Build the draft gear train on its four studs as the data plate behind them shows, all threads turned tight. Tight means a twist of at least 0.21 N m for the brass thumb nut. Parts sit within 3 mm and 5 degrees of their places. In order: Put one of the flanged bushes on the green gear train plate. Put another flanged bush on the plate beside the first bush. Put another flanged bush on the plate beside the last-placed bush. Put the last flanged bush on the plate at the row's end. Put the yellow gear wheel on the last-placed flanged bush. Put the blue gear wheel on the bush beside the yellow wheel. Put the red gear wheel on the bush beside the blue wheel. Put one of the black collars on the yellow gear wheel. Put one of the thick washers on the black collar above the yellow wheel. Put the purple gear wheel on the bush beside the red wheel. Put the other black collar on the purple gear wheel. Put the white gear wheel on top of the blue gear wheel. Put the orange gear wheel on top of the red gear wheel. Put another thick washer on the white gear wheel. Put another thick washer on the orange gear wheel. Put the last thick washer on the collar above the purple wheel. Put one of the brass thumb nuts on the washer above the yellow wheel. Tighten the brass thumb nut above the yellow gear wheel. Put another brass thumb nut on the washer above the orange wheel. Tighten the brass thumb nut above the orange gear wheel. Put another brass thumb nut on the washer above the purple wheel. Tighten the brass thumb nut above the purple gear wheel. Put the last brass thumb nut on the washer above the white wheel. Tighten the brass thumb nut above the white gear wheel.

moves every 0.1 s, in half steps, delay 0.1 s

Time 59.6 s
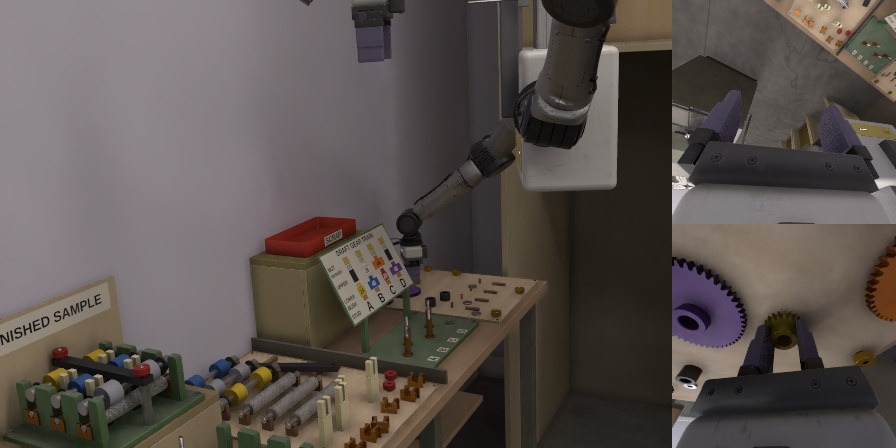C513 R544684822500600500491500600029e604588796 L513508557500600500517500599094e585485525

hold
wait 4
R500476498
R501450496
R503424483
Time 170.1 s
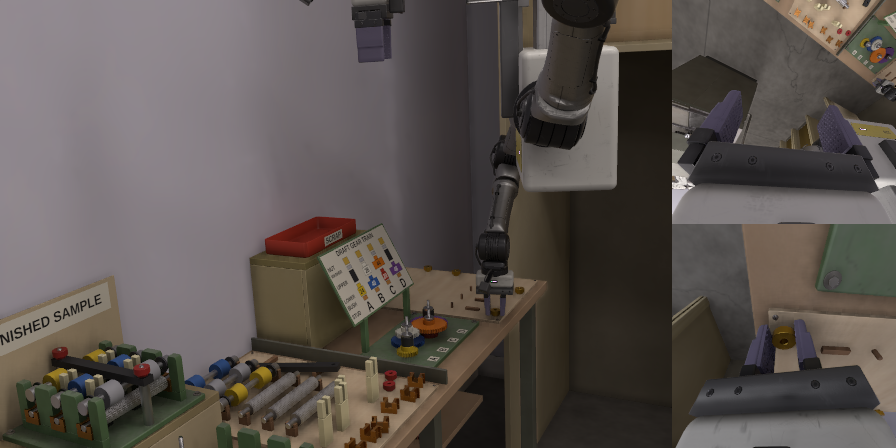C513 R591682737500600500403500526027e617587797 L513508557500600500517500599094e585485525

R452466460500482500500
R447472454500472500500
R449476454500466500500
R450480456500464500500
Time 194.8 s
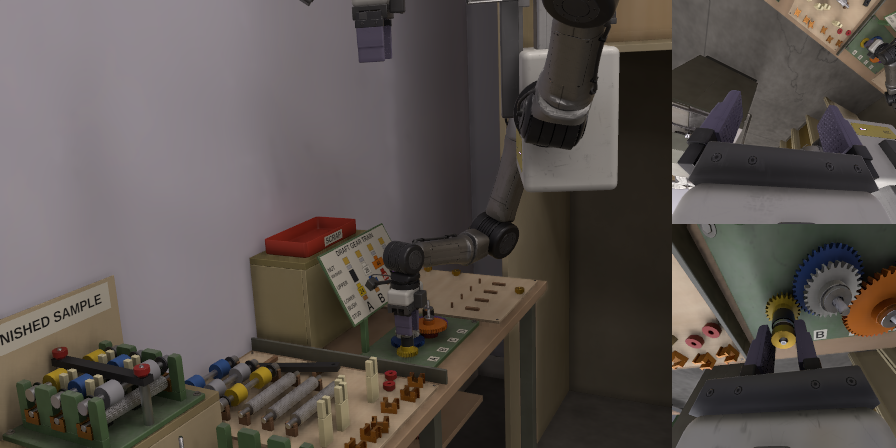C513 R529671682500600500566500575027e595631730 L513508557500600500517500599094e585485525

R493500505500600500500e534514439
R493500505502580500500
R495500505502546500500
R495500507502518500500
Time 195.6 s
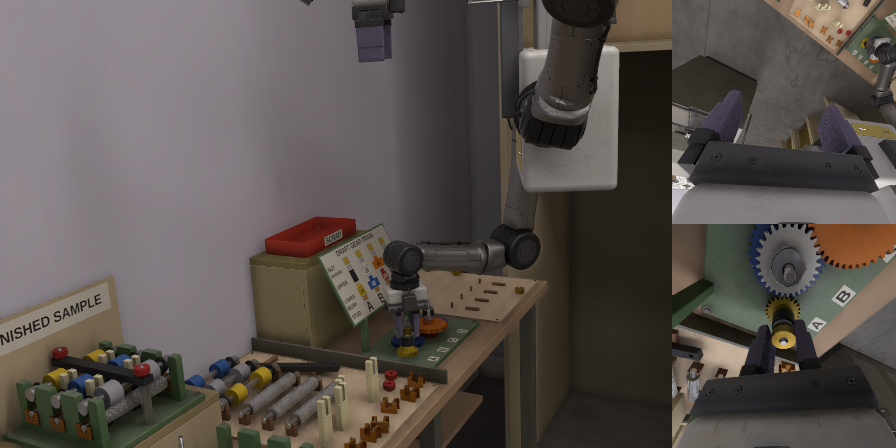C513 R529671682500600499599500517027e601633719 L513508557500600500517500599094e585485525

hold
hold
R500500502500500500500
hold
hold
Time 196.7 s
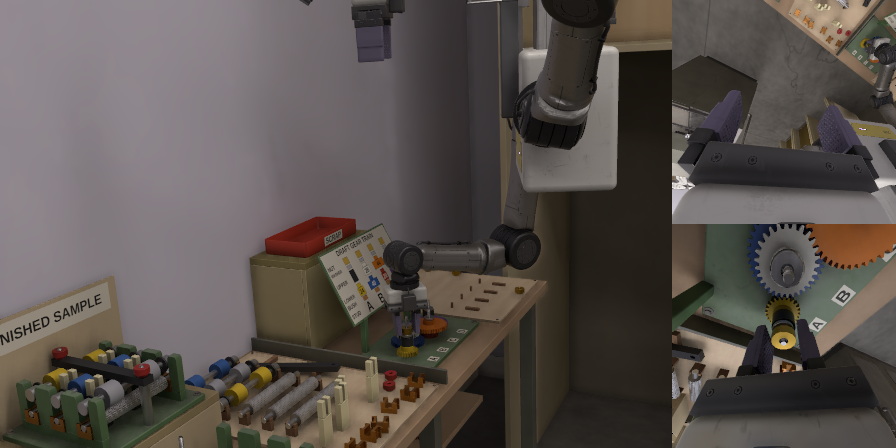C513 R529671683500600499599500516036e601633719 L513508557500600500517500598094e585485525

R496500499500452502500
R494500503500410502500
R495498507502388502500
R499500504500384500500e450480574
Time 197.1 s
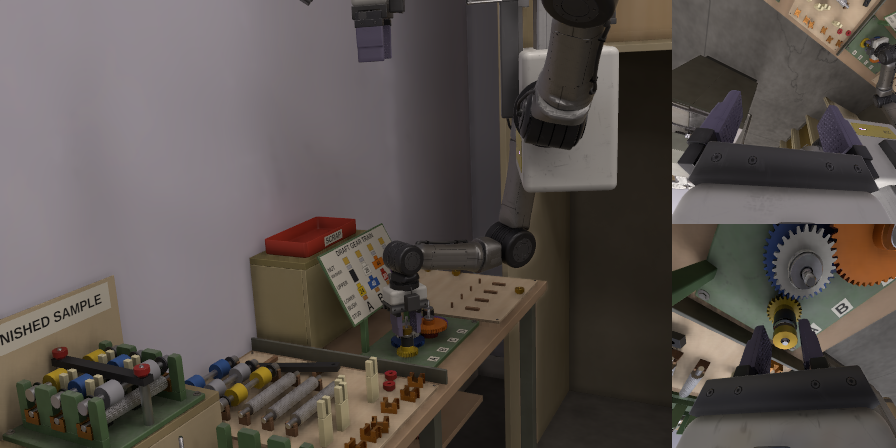C513 R528671683500600500584500555036e596631728 L513508557500600500517500599094e585485525

R500500500500386498500
R500500500500386500500
R500498498500386500500
R502500500500384500500
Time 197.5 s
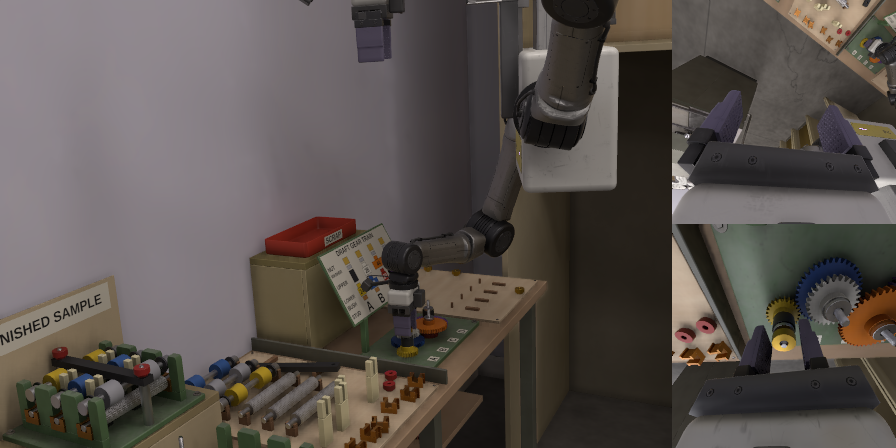C513 R528671683499600500517500598036e586626741 L513508557500600500517500598094e585485525

R500500500500386498500
R500500500500384498500
R498500500500386500500
R500500500500384500500e449460535
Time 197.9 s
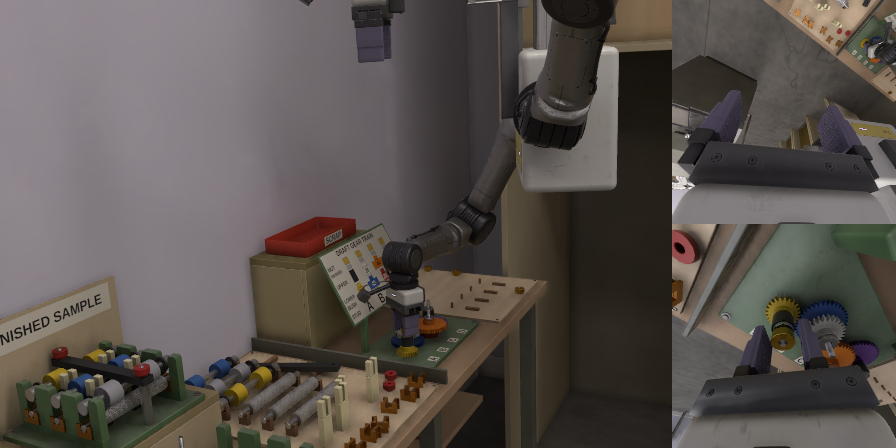C513 R528671683500600500440500580036e576620749 L513508557500600500517500599094e585485525

R500500500500386500500
R498498500500386500500
R500500500500384500500
R500500500500384498500
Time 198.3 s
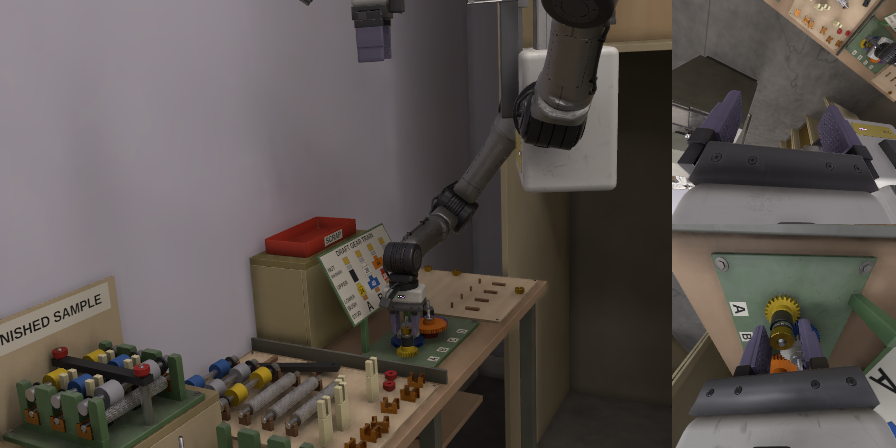C513 R528671683500600500401499511036e566612754 L513508557500600500517500599094e585485525

R500500500500384498500
R500498500500388500500
R500500500500404500500
R500500500500424500500
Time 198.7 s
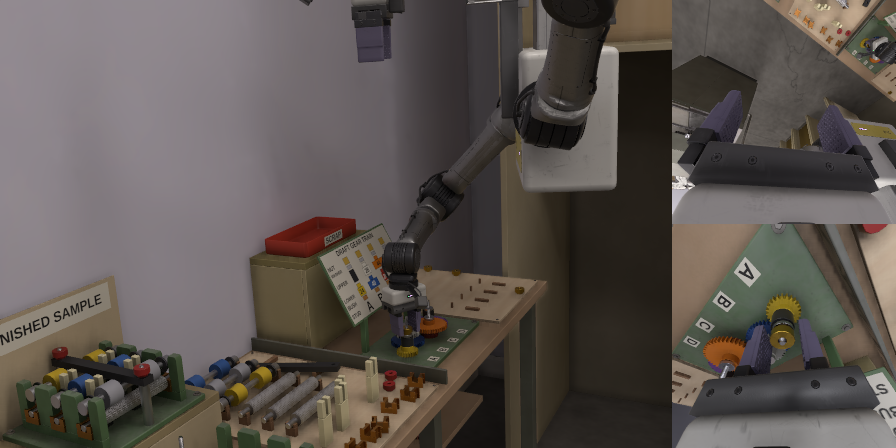C513 R528671683500600500423500437036e558604756 L513508557500600500517500599094e585485525

R500500498500456500500
hold
hold
R500500500500500500464
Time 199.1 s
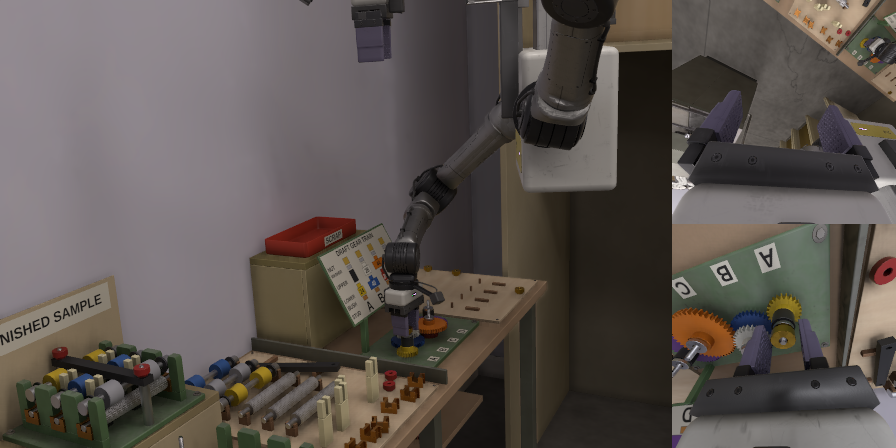C513 R528671683500600500442500418036e556602756 L513508557500600500517500599094e585485525

hold
hold
hold
hold
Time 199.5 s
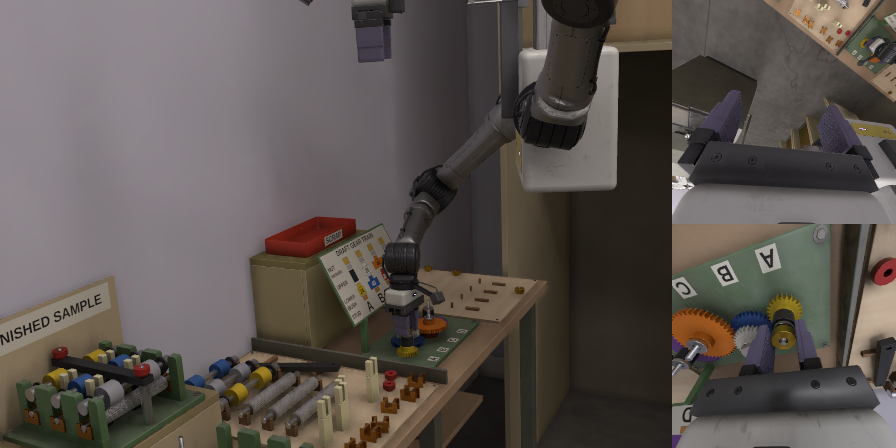C513 R528671683500600500443500418027e556602756 L513508557500600500517500599094e585485525

hold
R498500500498508500500
R498500500498542500500
R498500500500582500500
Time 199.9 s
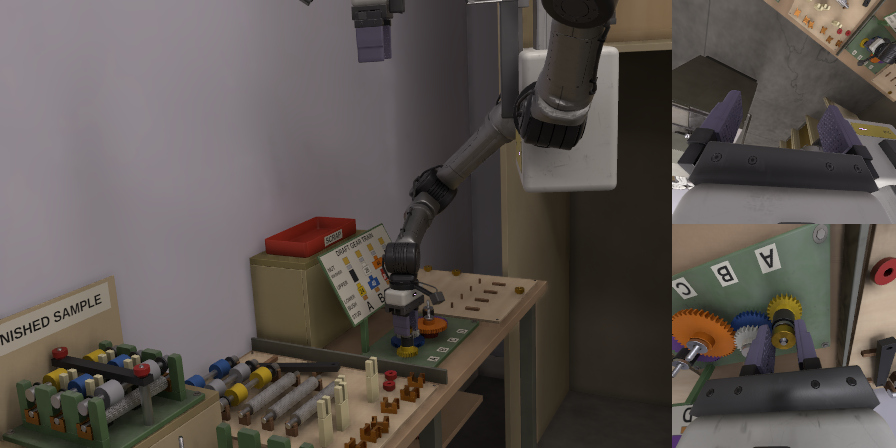C513 R528671683500600500439500421027e557603756 L513508557500600500517500599094e585485525

R498500500500604500500
R498500498500608500500
R498500498500608500500
R498500498500608500500
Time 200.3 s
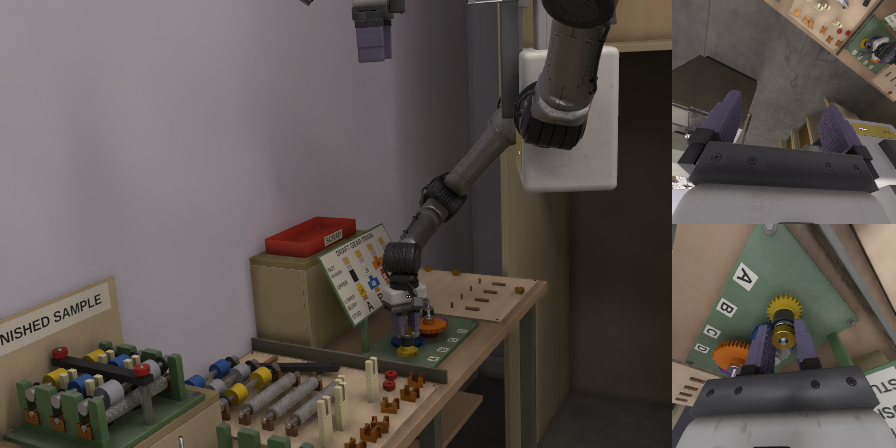C513 R529672683500600500402500480027e565611754 L513508557500600500517500599094e585485525

R496500499500608500500
R496500499500608500500e537530481
R496500499500608500500
R494500499500608500500
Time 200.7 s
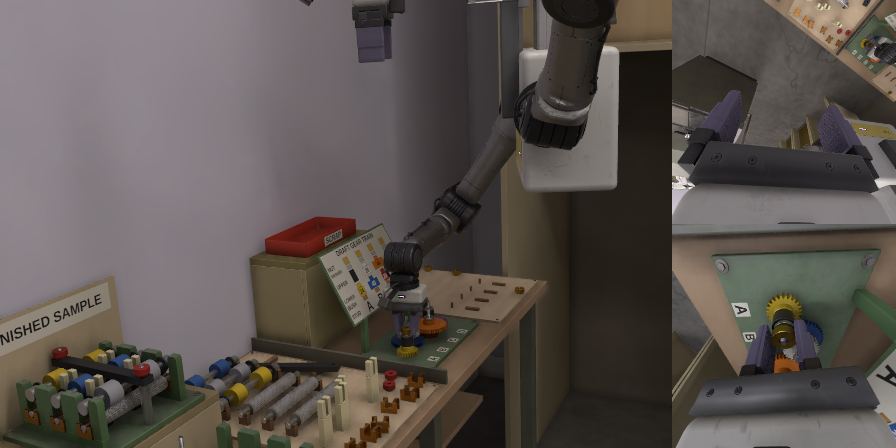C513 R529672683500600500415500553027e573617751 L513508557500600500517500599094e585485525

R494500499500608500500
R494500499500608502500
R492500499500608502500
R492498501500608502500
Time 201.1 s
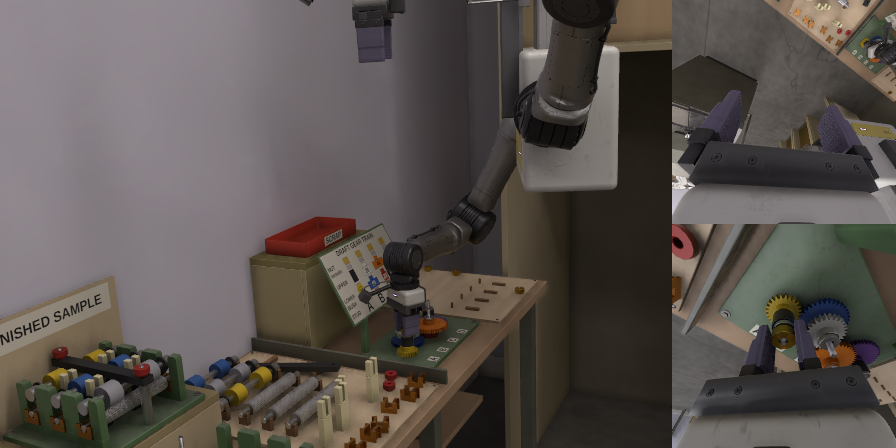C513 R529672683501600500475500597027e583624744 L513508557500600500517500599094e585485525

R492498501500608502500
R492498501500608502500
R492498503500608502500e540522448
R492498503500606502500e538518449
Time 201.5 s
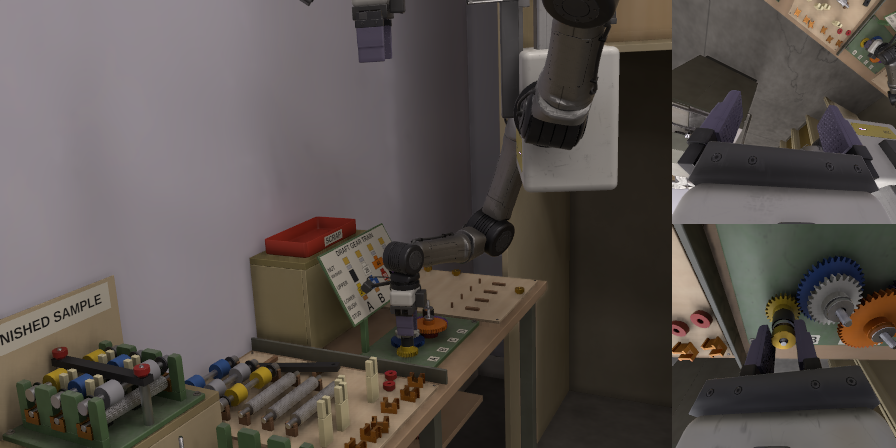C513 R529672682501600500549500587027e592630734 L513508557500600500517500599094e585485525

R492498503500590500500
R498498500500570500500
R500500498500552500500
R499500496500544500500
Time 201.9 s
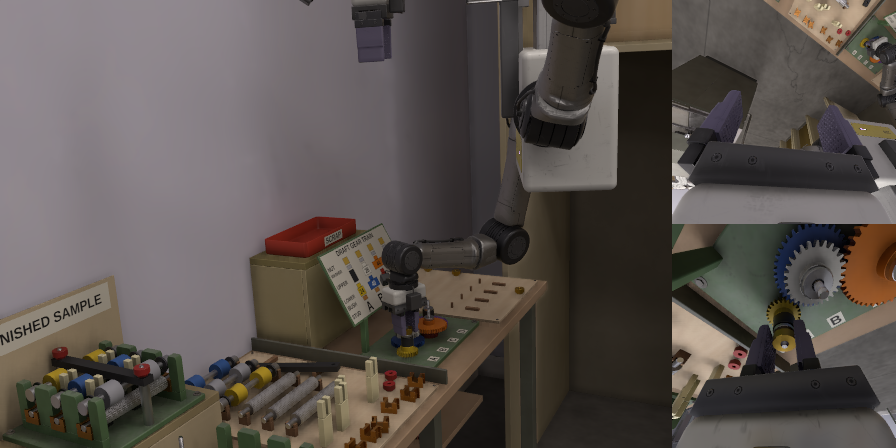C513 R528672683500600500589500546025e598632725 L513508557500600500517500598094e585485525

R499500496500536500500
R499500496500530500500
hold
hold
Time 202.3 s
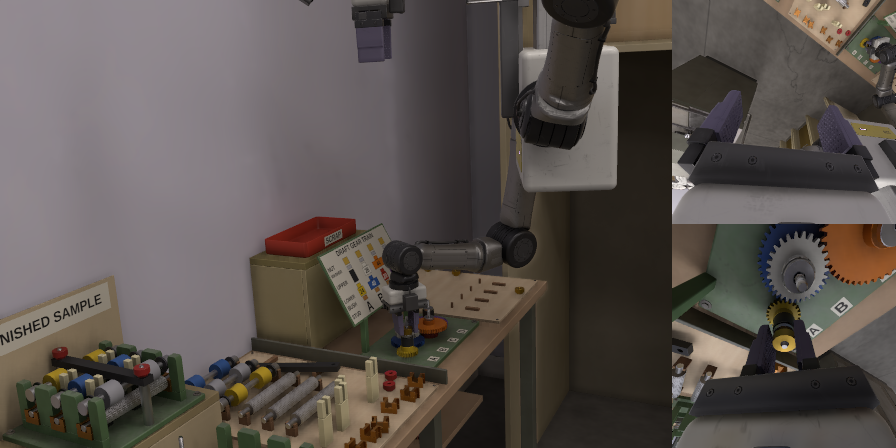C513 R528672683501600500597499525026e600633721 L513508557500600500517500599094e585485525

hold
R497500496500504500514
hold
hold
hold
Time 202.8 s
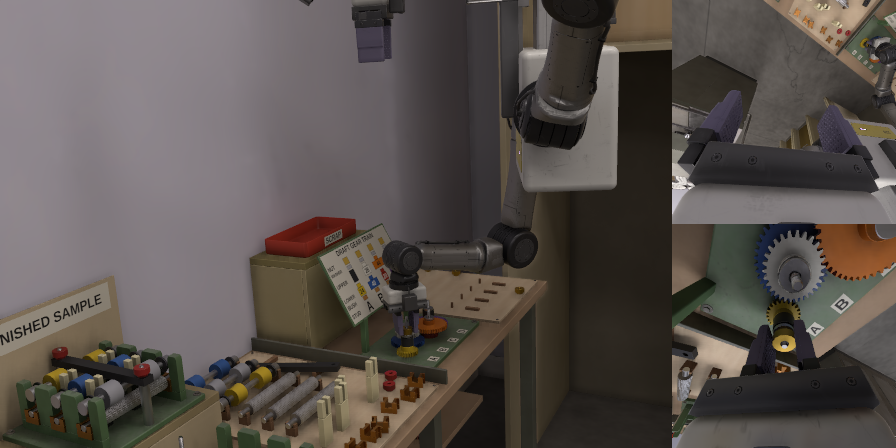C513 R528672683501600500597499523031e600633721 L513508557500600500517500599094e585485525

hold
hold
hold
hold
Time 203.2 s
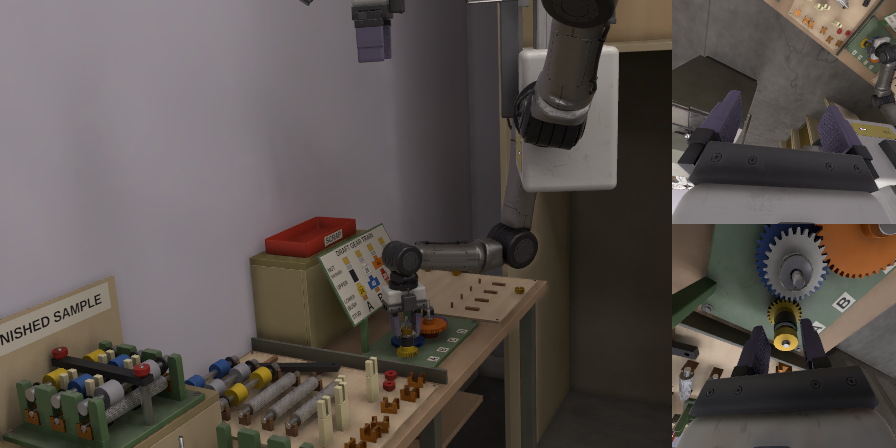C513 R528672683501600500597499523039e600633721 L513508557500600500517500599094e585485525

R505478503
R510458512500498502500
R526454530500494500500e518500535
R542466545500486500500
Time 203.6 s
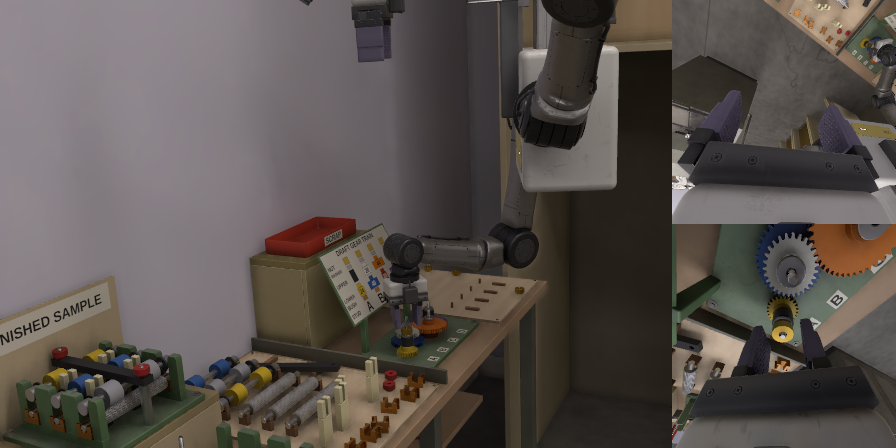C513 R530665686500600500597500524039e602633724 L513508557500600500517500599094e585485525

R547480551500476500500
R545490549500468500500
R543498549500462500500
R548502553500460498500
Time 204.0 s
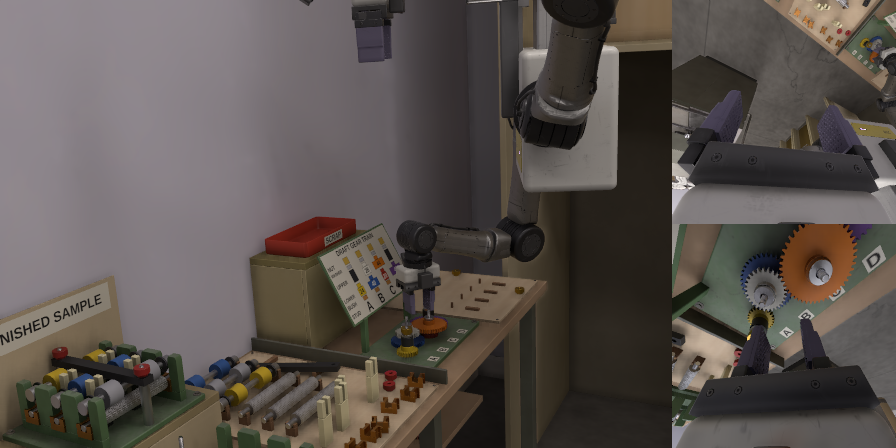C513 R540662696499600500590501544039e609632737 L513508557500600500517500599094e585485525

R555506559500462498500
R558506563500462500500
R561508569500462500500e551462593
R563510568500462500500
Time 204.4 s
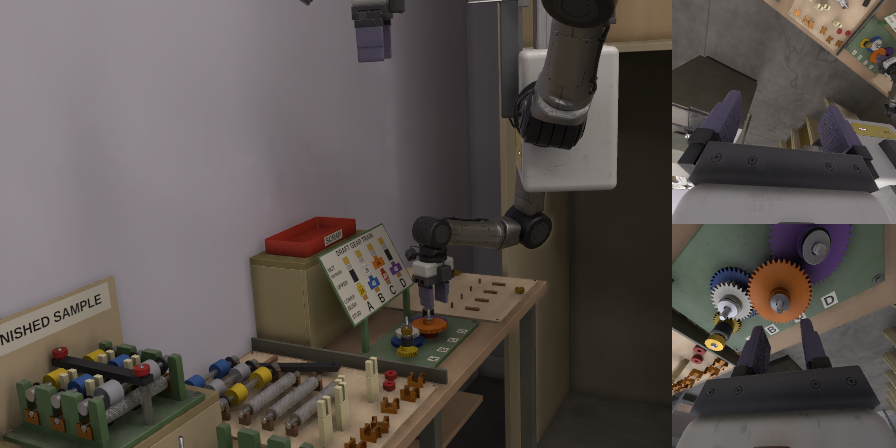C513 R551663709500600500574500567039e619626754 L513508557500600500517500599094e585485525

R563512570500462500500
R563510568500460500500
R563510568500462500500
R563510568500462500500
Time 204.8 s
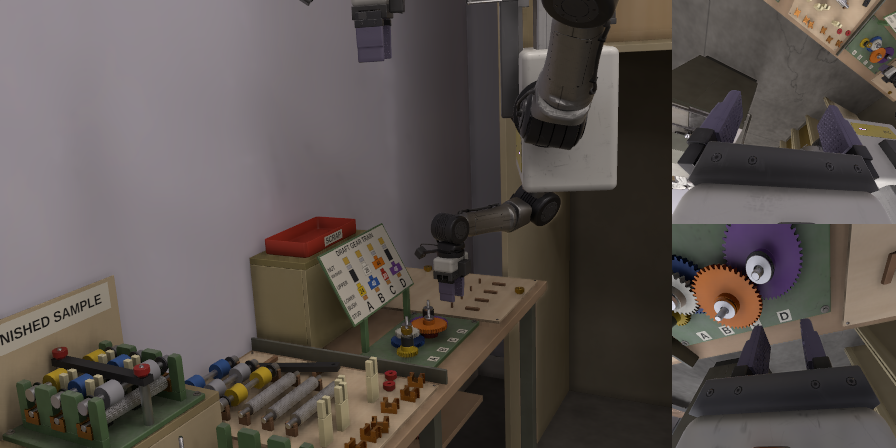C513 R564665723500600500553501585039e630614772 L513508557500600500517500598094e585485525

R563510568500462500500
R563510570500462498500
R561510571502462500500
R563510570500462500500
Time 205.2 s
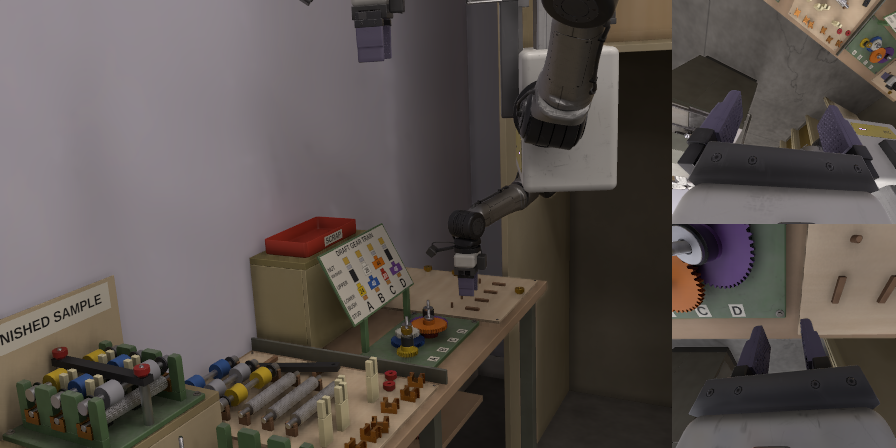C513 R577668737500600500528500596039e637597787 L513508557500600500517500599094e585485525

R565510568500462500500
R563510568500462500500
R563510568500462500500
R563510568500462500500
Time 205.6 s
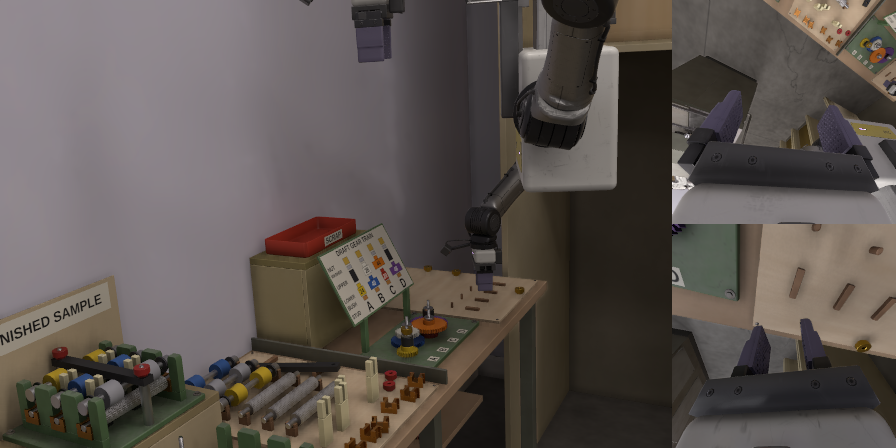C513 R590670751500600500501500600039e639578798 L513508557500600500517500599094e585485525

R563510568500460500500
R561510569500460500500
R558510563500462500500
R555510559502462500500
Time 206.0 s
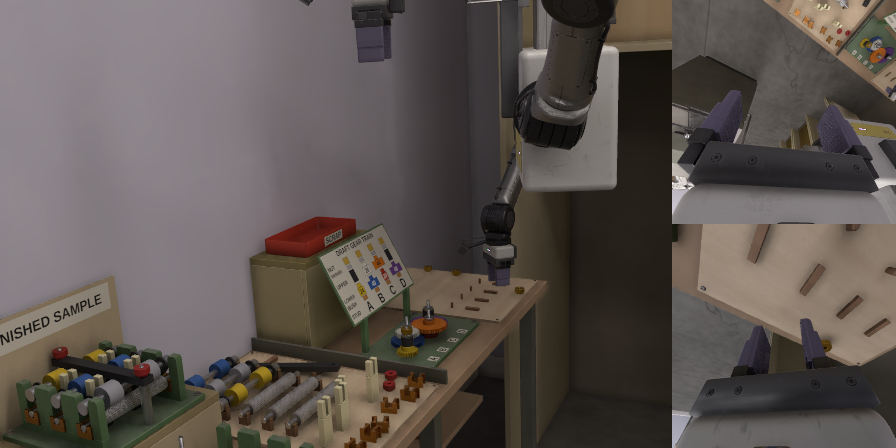C513 R602672765499600500473500596039e636562805 L513508557500600500517500599094e585485525

R550510552502462498500
R545510549500464500500
R543512549500468500500
R545514547500474500500
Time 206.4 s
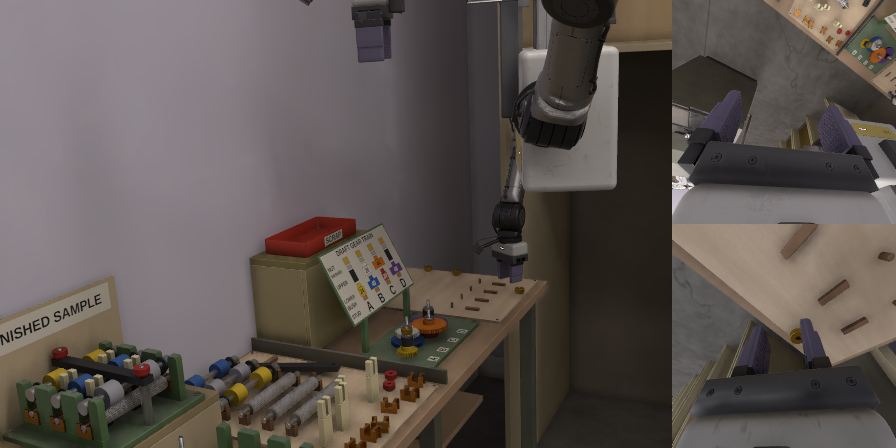C513 R612674776500600500449500586039e634555807 L513508557500600500517500599094e585485525

R537518538
R527520528500496500500
R513518516
R505514505
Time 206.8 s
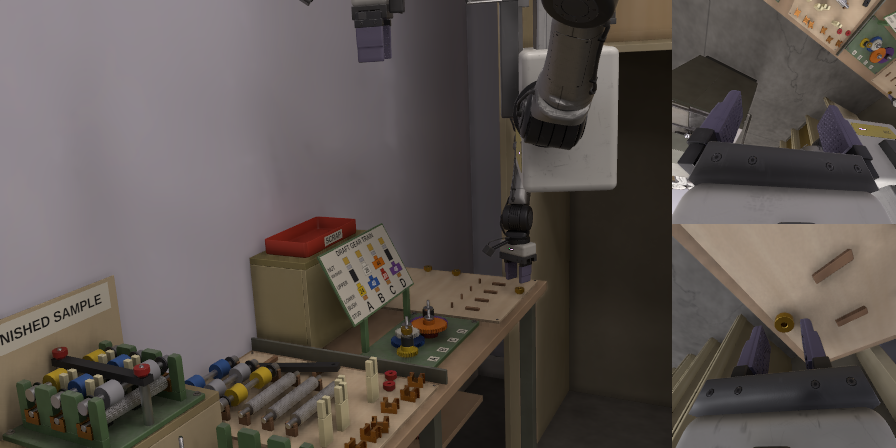C513 R618678782500600500444500583039e634555807 L513508557500600500517500599094e585485525

hold
hold
hold
R500518498
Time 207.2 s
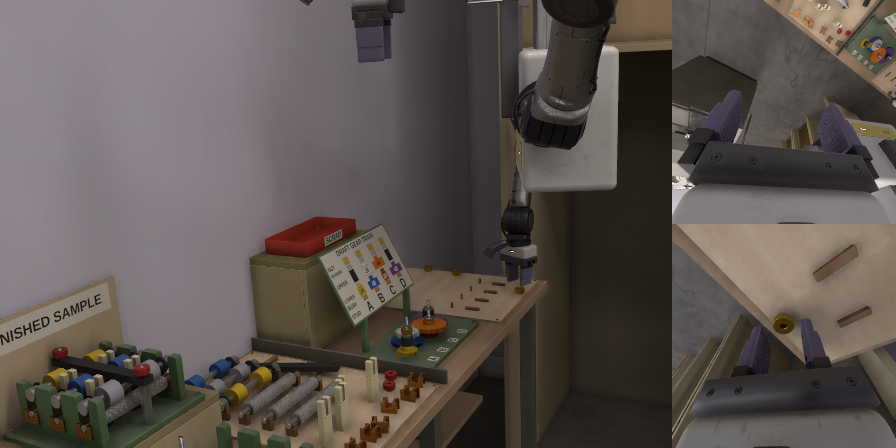C513 R618679782500600500444500583039e635556806 L513508557500600500517500599094e585485525

R502534498
R503538495
R502526498
R498514500
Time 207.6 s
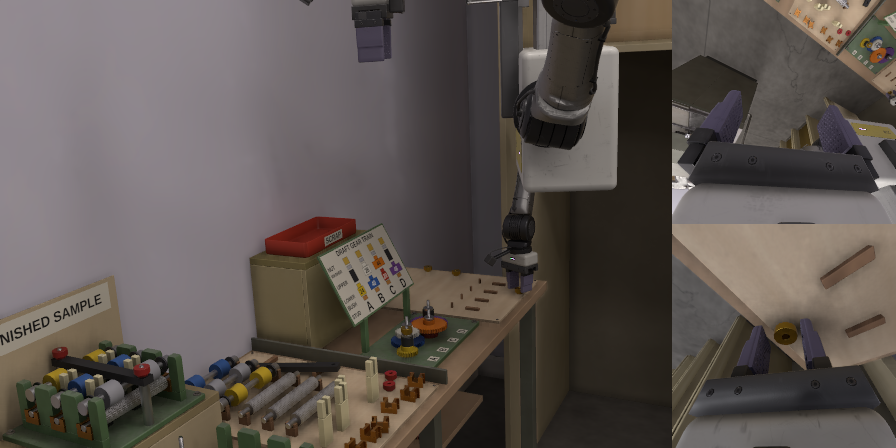C513 R618685782500600500444500583039e638563804 L513508557500600500517500598094e585485525

hold
hold
R500498502500500500460
hold
R500500500
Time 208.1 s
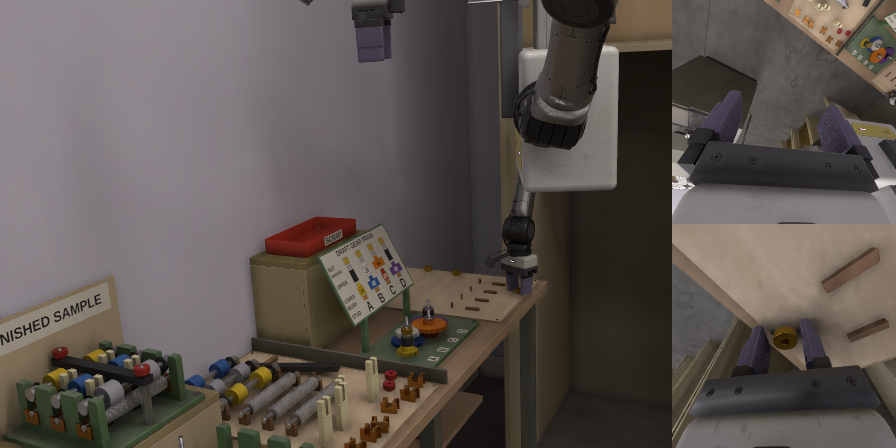C513 R618685782500600500444500583039e638563804 L513508557500600500517500599094e585485525

hold
hold
hold
hold
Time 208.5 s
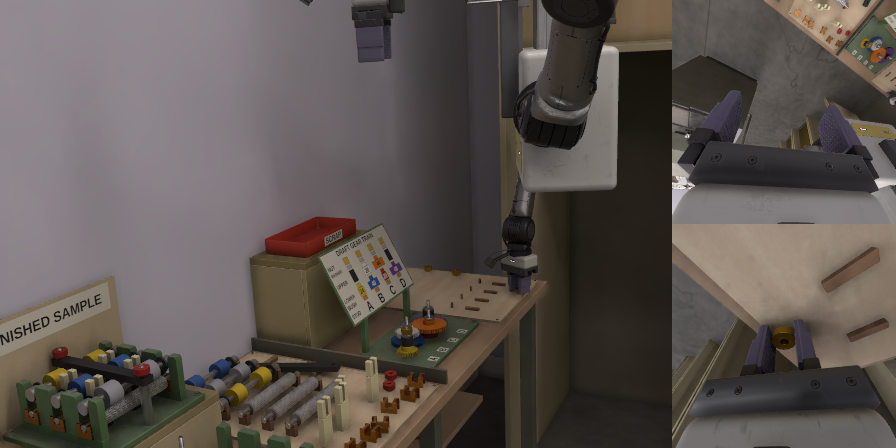C513 R618686782500600500444500583025e638563804 L513508557500600500517500599094e585485525

hold
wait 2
R492480491
R483464483500498500500
R469460471500490500500
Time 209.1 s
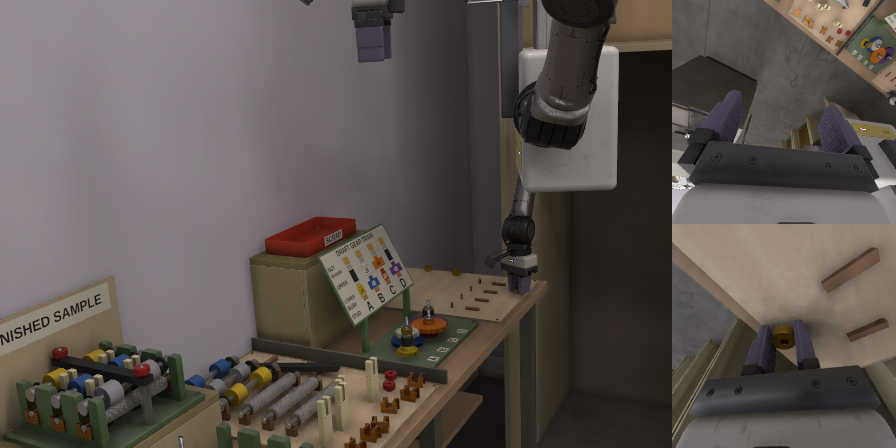C513 R617683780500600500444500583025e637561805 L513508557500600500517500599094e585485525

R459468462500482500500
R458478459500472500500
R463484462500466500500
R465486463500462500500
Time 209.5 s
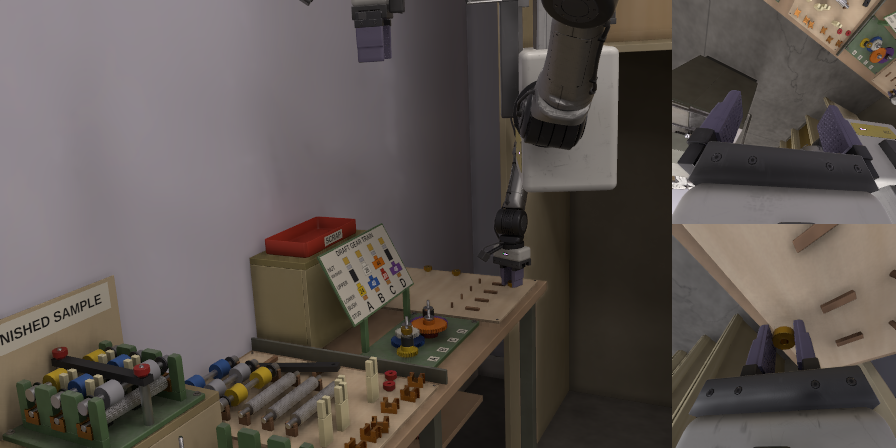C513 R610677773500600500432500573025e635561805 L513508557500600500517500599094e585485525

R463486462500460500500
R458488459500460500500
R454488457500462500500
R451488454500462500500
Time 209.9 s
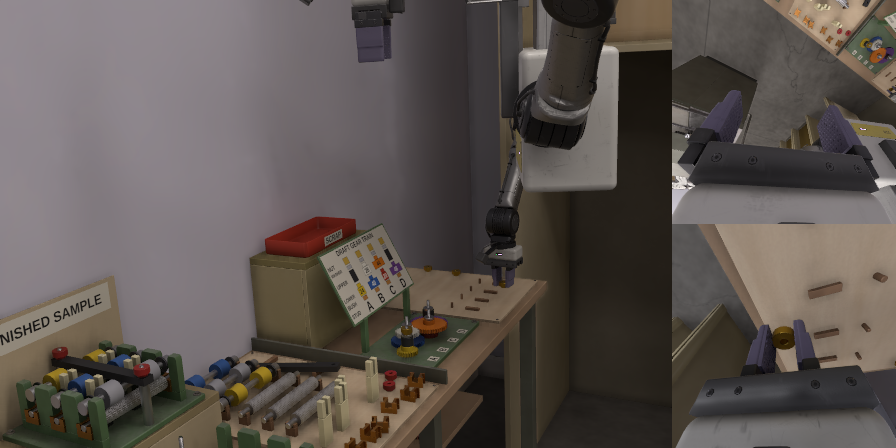C513 R602674765500600500414500552025e634565804 L513508557500600500517500599094e585485525

R451486452500462500500
R448486448498462500500
R448488448498462500500
R449488450500462500500
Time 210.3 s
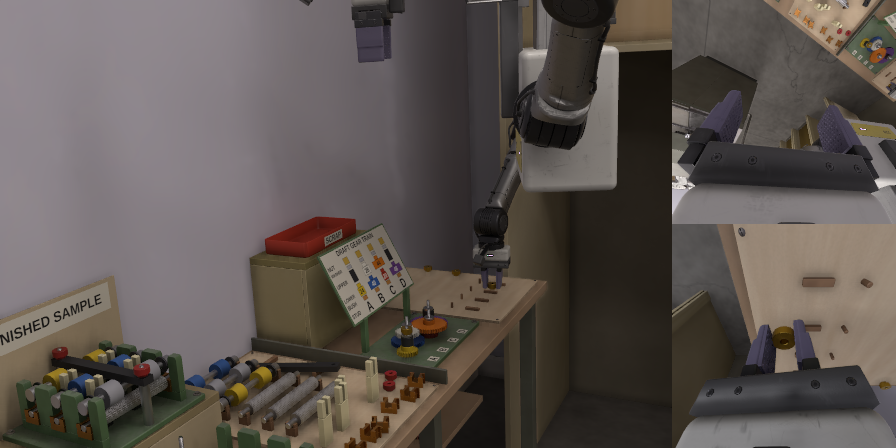C513 R591672755500600500404500527025e632574802 L513508557500600500517500599094e585485525

R449488450500462500500
R448486448500462500500
R448488448500460500500
R448488448500460502500
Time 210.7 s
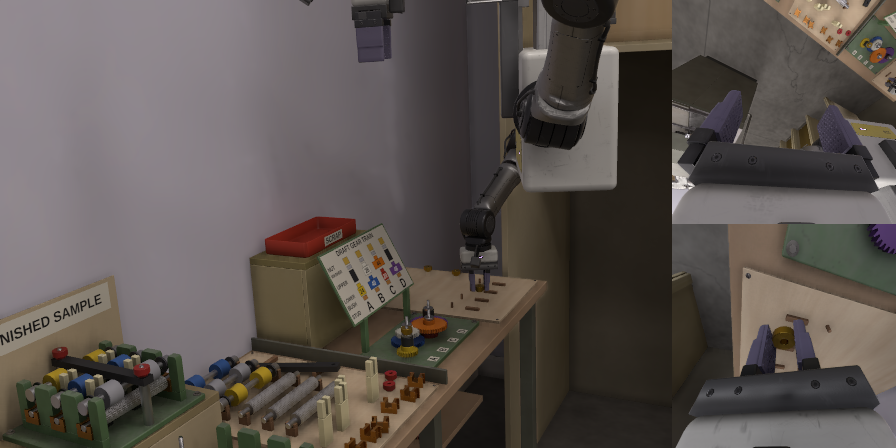C513 R581669745500600500400500499025e627585797 L513508557500600500517500599094e585485525

R447488450500462502500
R449486450500462500500
R449486450500462500500
R449488450500462500500
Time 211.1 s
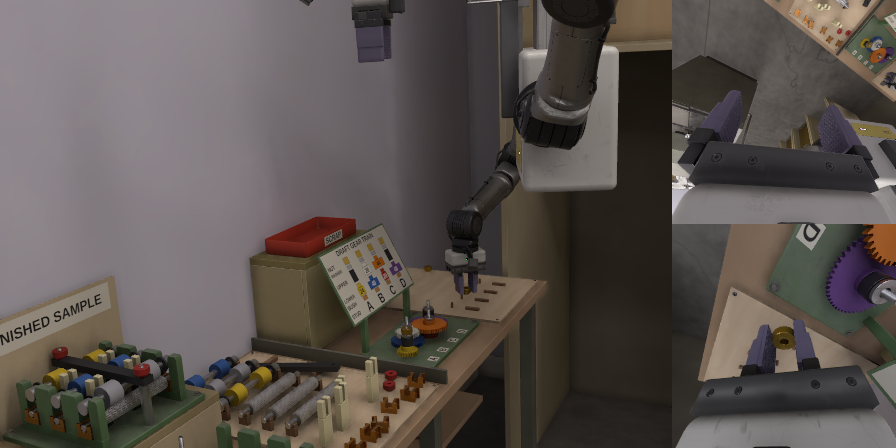C513 R570667734500600500404500472025e619595792 L513508557500600500517500599094e585485525

R449488450500462500500
R451488452500462500500
R456490455500462500500
R461492460500462500500
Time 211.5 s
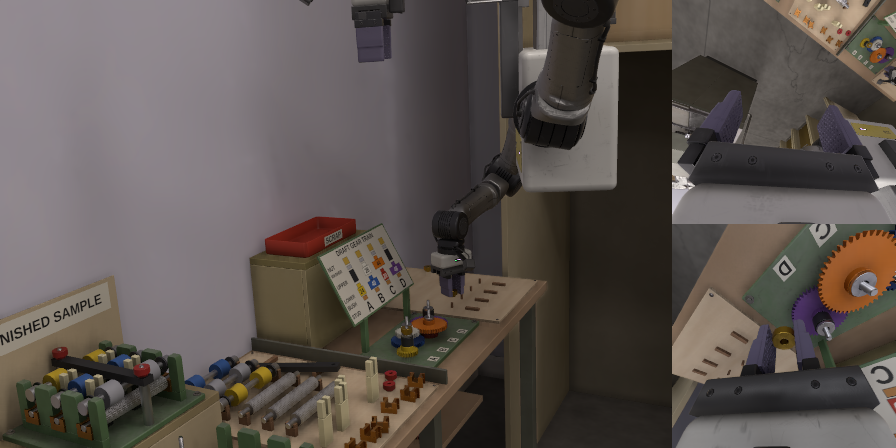C513 R560664724500600500415500447025e608602786 L513508557500600500517500599094e585485525

R461492462500462500500
R464492466500462500500
R466494467500462500500
R463496464500472500500
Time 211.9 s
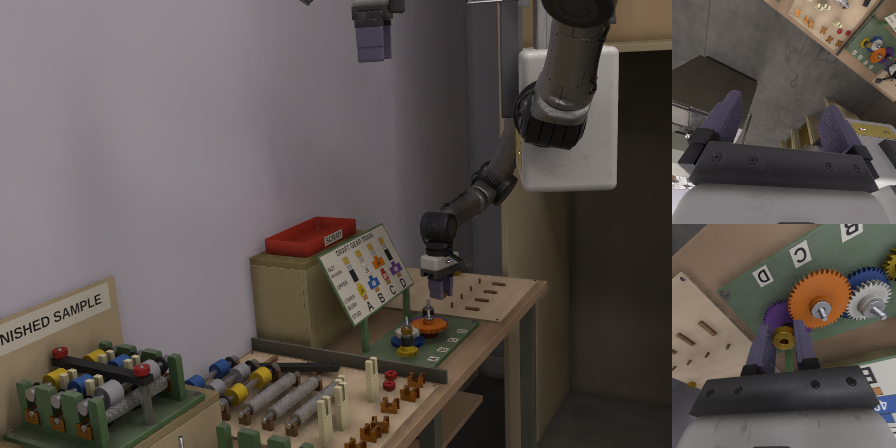C513 R552663716500600500433500426025e598606781 L513508557500600500517500599094e585485525

R458500459500482500500
R468508465
R480516479
R493512493
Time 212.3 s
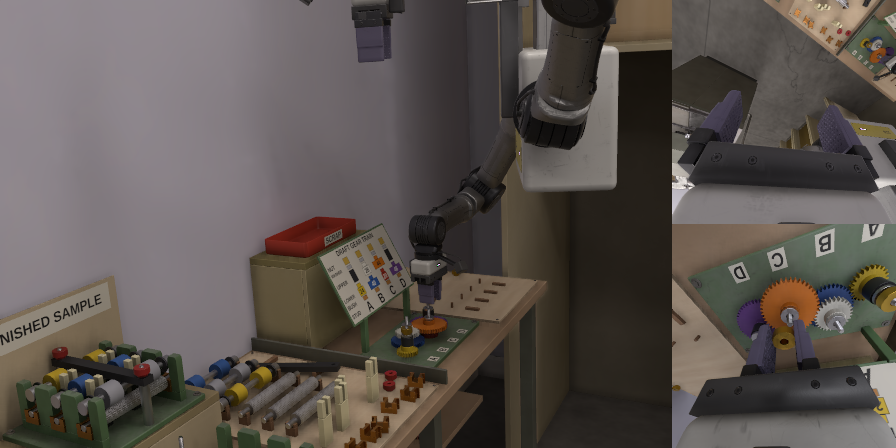C513 R545664709500600500442500418025e591609775 L513508557500600500517500599094e585485525

hold
R500500500
R500500500
hold
R500506500
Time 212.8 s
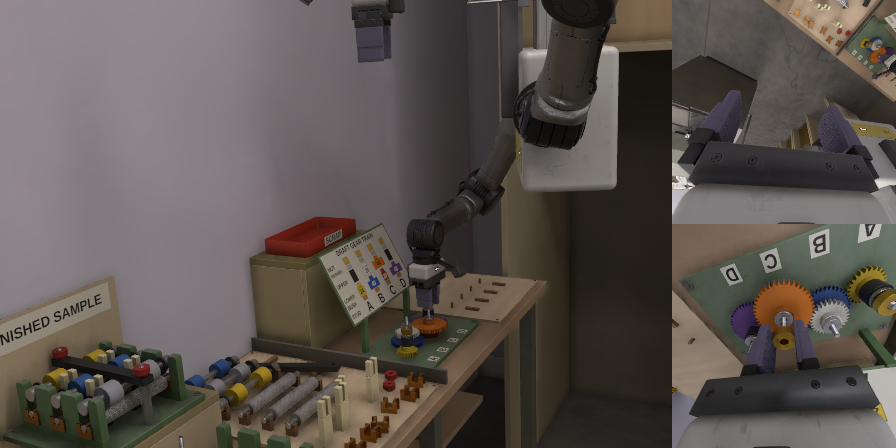C513 R545665709500600500442500419025e591610775 L513508557500600500517500599094e585485525

R500512500
R502518500500498500500
R500520500
R500522500
